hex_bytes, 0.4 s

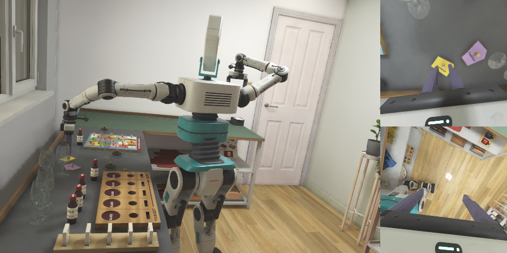R 338 191 1992, 0 100 0, 88 0 47, 128. L -598 565 1500, 0 100 0, 33 0 -95, 31. Base. Camera 614, 3 22 98, 99 -13 0

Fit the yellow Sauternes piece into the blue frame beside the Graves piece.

8008008008008008000007FC7FD906800800800C21800800800
